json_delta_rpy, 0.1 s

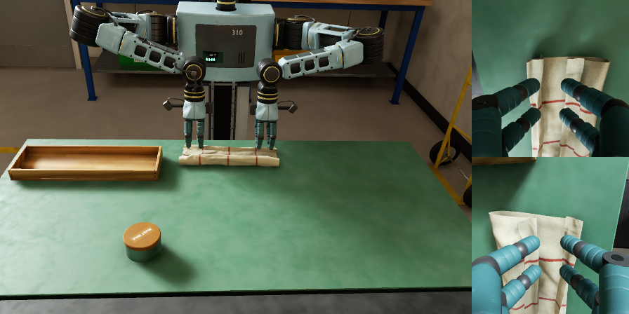R 372 -94 41, 14 0 -99, -99 1 -14, 20, tips 18 -18 131, 19 18 131, -19 18 131, -19 -18 131. L 376 119 42, 15 0 -99, 99 0 15, 21, tips 19 18 131, 19 -19 131, -19 -19 131, -19 18 131. Base. Camera 1448 -42 706, -83 6 -56, 4 100 4

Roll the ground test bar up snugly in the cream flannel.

{"right": {"position": {"x": 2.4, "y": -0.5, "z": -1.4}, "rotation": {"roll": 0.2, "pitch": -3.3, "yaw": 0.0}}, "left": {"position": {"x": 3.9, "y": -0.6, "z": -1.4}, "rotation": {"roll": -0.2, "pitch": -3.1, "yaw": 0.0}, "grip": 0.18}}
